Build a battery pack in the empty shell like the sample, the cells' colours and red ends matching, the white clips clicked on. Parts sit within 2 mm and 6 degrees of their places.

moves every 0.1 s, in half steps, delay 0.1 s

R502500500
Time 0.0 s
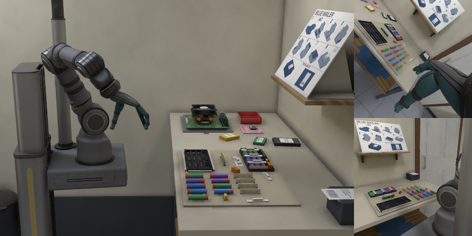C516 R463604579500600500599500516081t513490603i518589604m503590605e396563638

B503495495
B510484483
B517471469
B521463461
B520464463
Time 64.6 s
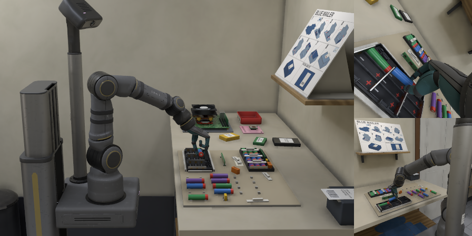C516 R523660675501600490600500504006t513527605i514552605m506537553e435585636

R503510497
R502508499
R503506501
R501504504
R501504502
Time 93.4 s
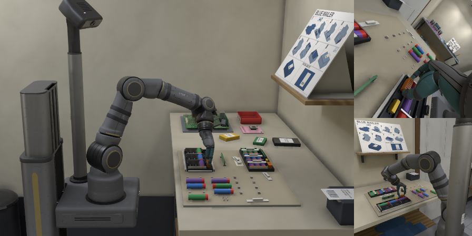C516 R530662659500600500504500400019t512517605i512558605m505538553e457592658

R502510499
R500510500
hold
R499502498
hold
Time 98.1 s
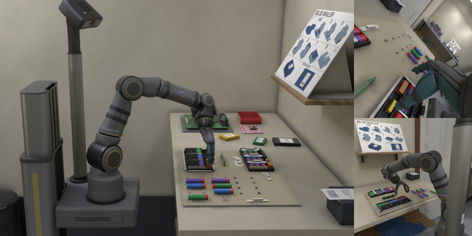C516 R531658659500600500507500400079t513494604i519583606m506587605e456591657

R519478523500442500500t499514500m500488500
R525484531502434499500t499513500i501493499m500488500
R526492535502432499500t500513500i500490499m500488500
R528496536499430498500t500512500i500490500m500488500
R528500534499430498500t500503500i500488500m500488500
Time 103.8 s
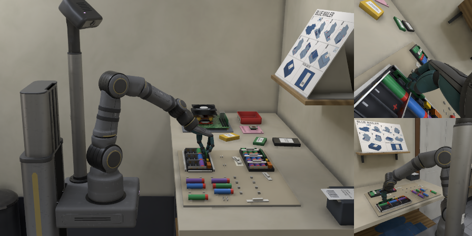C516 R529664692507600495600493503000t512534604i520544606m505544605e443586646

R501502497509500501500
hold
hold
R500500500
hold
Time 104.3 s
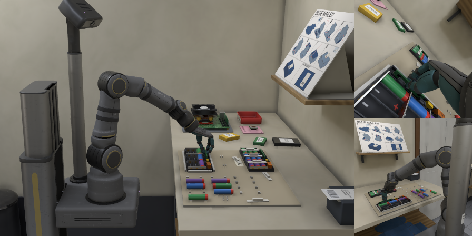C516 R529664691507600500600493503000t513534604i520544606m505544605e442586645

hold
Rt504527486i496484492m499486492
Rt501508497i499495498m500496498
Rt500499500i500501500m500501500
Rt500499500i500501500m501501500
Rt500499500i500502500m500502500
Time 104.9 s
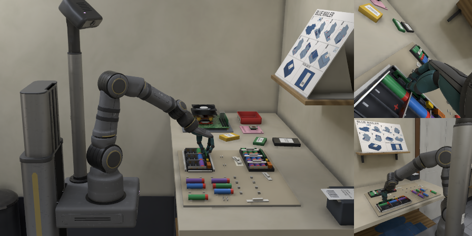C516 R529664691507600500600493503000t512533604i520545606m505545605e442586645

Rt500498500i500502500m500502500
Rt501494499i500507499m500506499
Rt501486500i500513499m500512499
Rt501481500i500516499m500515500
Ri500513500m500513501
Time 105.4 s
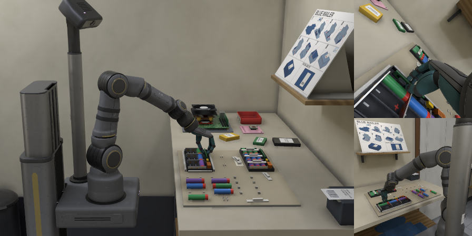C516 R529664692507600500600493503011t513528604i520552605m505552605e442586645

Rt500483501m500508500
Rt500483501
Rt500482501m500501500
Rt500481501
Rt499480501
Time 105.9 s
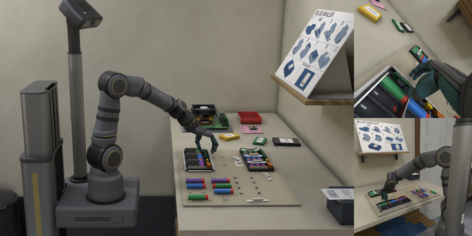C516 R530664691507600501600493503031t513521603i520565605m505565605e442586645

Rt499479502
Rt499478502
R495504498t499478501
R495502498t499476500
R495492498t499475500
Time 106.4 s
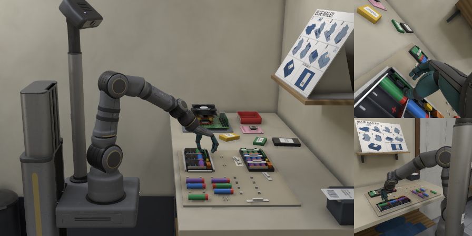C516 R530663691507600501600493503033t513519604i520565605m505565605e442586645

R496480495498504501500t499475500
R495468476498518501500t499476499
R503458452500536500500t499499500
R507462416501552502500t500514501
R510474390501564504500t500517501
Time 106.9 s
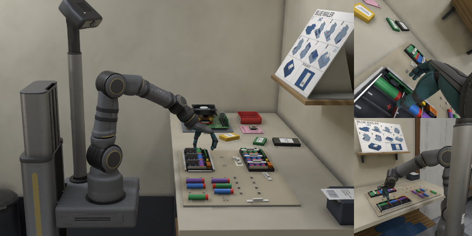C516 R529658688507600500600493493057t512496604i520565605m505565605e441586643

R510486372500568504500t500513500
R510494366500570504500
R510498366500570504500
R510500366501572502500
R511500368501572502500
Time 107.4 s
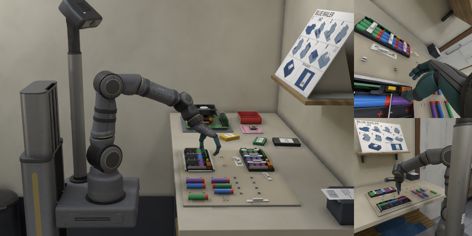C516 R531655661503600498584496445039t512513605i520565605m505565605e439585640

R510500366501570502500
R510502366501570504500
R509504369501570502500
R508510378503570501500
R506516391503568501500
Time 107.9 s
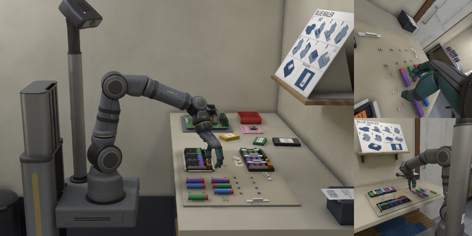C516 R533655632500600499543499410039t512513605i520565605m505565605e445586642

R505526417503556501500e555518522
R504530443500542500500
R504522471500524500500
hold
hold
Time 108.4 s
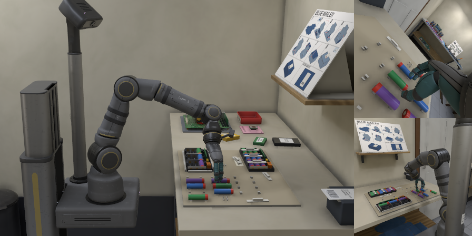C516 R534660615499600500504500400039t512513605i520565605m505565605e456589646

R500500500
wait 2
R500502500i500499500m500499500
R502516499t500504500i500495500m500495500
R502530499
R502536499499500498500t500505500i500495500m500495500
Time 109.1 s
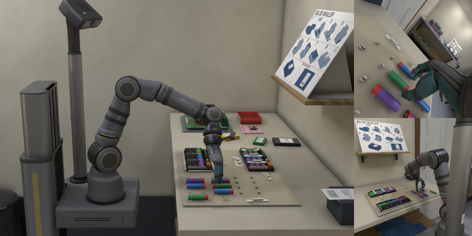C516 R534662614499600500503500400035t512515605i520562605m505562605e456590646

R500532500t500505500i500495500m500494500
Rt500505500i500495500m500495500
R500508500t500505500i500495500m500494500
Rt500505500i500494500m500494500
Rt500505500i500494500m500494500
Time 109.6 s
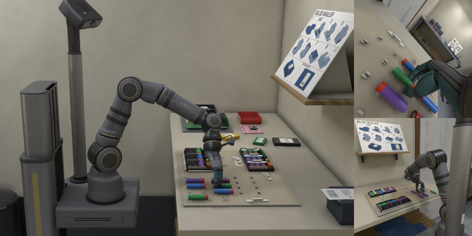C516 R534667615500600500503500400021t513522605i520555605m505554606e458590647

Rt500505500i500494500m500497500
Ri500499500m500500499
Rt501507498i499496499m500496498
Rt501513496i499493497m499493497
Rt502517494i498490496m499490496
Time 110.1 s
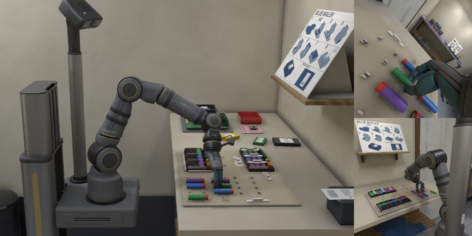C516 R534667614500600500503500400015t513525605i520552606m506552606e458590647

hold
R502494499i498490497m500490496
R502486499t501517494
R502472499
R499460503500496500500
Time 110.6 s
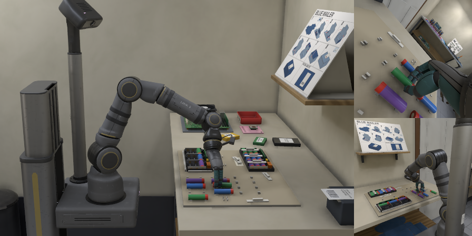C516 R534665615500600500503500400013t513525605i520551606m506551605e458590647

R494452519499482503500
R488450543499466503500
R477460577499448503500
R469472605500438504500
R465486624500432504500
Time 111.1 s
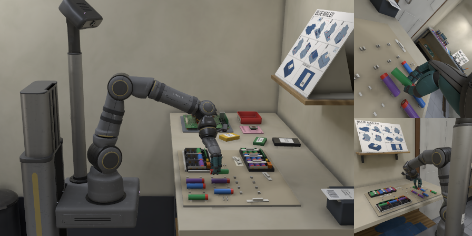C516 R532656624499600499526499403013t513525605i520551606m506551605e449587644

R463494631500430504500
R463498631499430503500
R462500632499430503500
R463500631499430503500
R463500631498430505500
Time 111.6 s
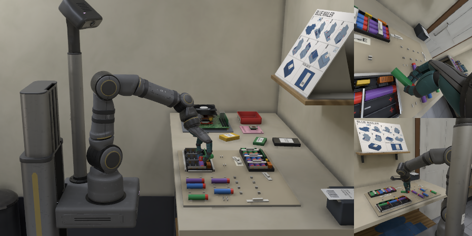C516 R523655653498600496572499430013t512525605i520551606m506551605e437585638

R463500631497430503500
R463502629497430503500
R464506620499430503500
R470512607499432503500
R478520583499442503500
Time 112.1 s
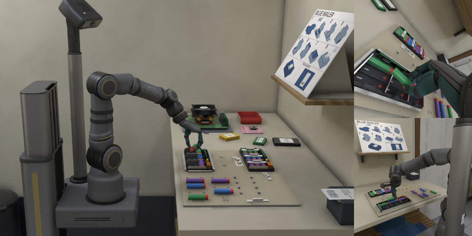C516 R515655681498600492597500477013t512525605i520551606m506551605e434585637

R485526557498456501500
R492522531500474500500
hold
hold
Ri499491497m499492497
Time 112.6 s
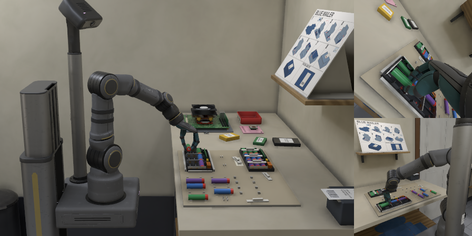C516 R512660691500600491600500503013t512525605i520551606m506551605e435585638

hold
hold
R501502497503500501500
R503506497504500500500
R503508497
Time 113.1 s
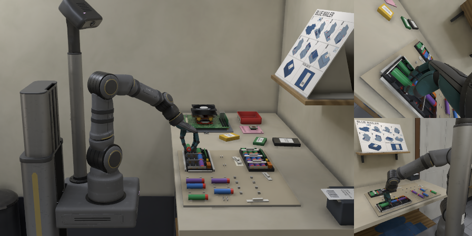C516 R512660691500600492600500503013t512525604i520551606m506551606e435585638

R502508499
hold
R501504504
R501506502503500501500
R500508500504500500500
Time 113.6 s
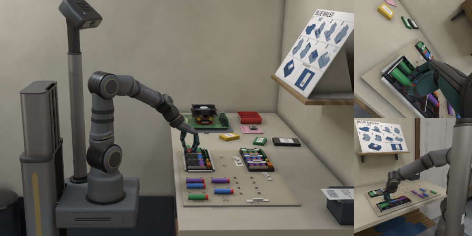C516 R512661692500600493600500503013t512525604i520551606m506551606e435585639

R501510497506502500500
R500510496508500499500
R503510497506500500500
R500508496504500500500
R501504497
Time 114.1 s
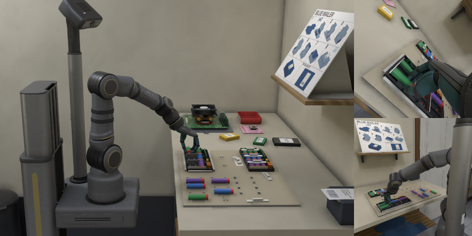C516 R512664691500600498600500503013t512525604i520551606m506551606e435585638

hold
hold
Rt502513496i499493497m499493497
Rt501504499i500498499m500498499
Rt500499500i500501500m500501500
Rt500499500i500501500m500502500
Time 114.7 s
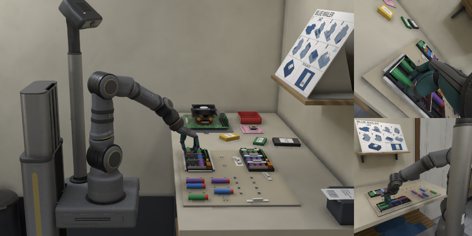C516 R512664691500600498600500503014t513525605i520551605m505551606e435585638

Rt500499500i500502500m500502500
Rt500498500i500503500m500502500
Rt500495500i500507500m500506500
Rt500490500i500511500m500511500
Rt500492500i500510500
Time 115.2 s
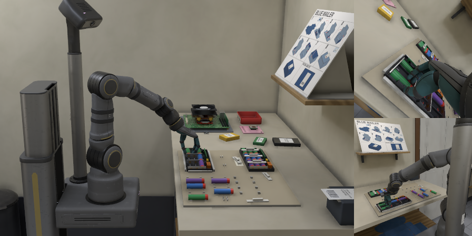C516 R512664691500600498600500503021t512522605i520555606m506555606e435585638

hold
hold
hold
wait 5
R502496499
R502494499
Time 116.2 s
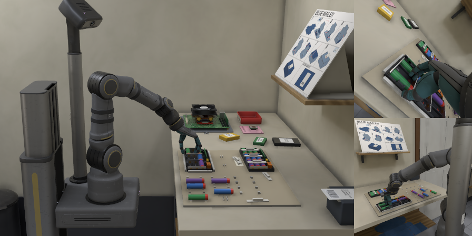C516 R512664691500600498600500503038t512514605i521565606m506564606e435585638

R502484499
R500474494500498500500
R502462476500484500500
R504456447500470500500e469504439
R506462408503454501500e459512408
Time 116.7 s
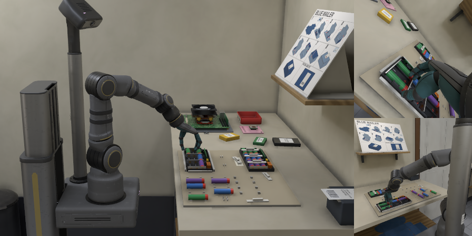C516 R512659689500600498600500508038t512514605i521565606m506564606e433585636

R508472378503444501500e458526388
R509486358500440500500e466540374
R509494352500438500500e479556365
R509500352500438500500e493572362
R508504350500436500500e502588369
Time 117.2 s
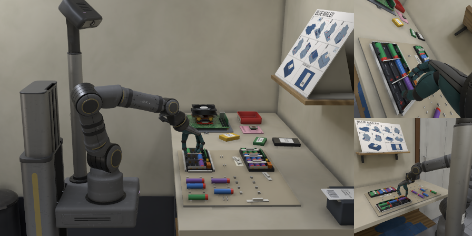C516 R514654661501600500588499548038t512514605i520565606m506564606e425592611

R510504349498436501500e510596383
R510504349498436501500e519598401
R510504349498438501500e528592421
R510504349498438501500e537582439
R510502349498438501500e547570455
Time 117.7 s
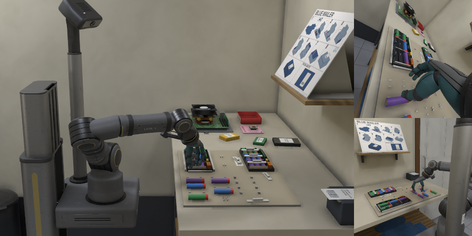C516 R516655626501600501551498586038t512514605i520565606m506564606e429616583

R508502350498438501500e558558468
R509506358498438501500e567544479
R508514371496440501500e569520496
R506524402496448501500e560502506
R505526432496460500500e544494509
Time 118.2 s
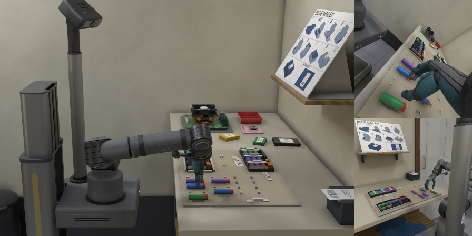C516 R517657598500600502511498599038t512514605i520565606m506564606e440625578

R503518463e522494507
R500508483497490499500e510494505
R500500494e503496503
Re501498502
hold
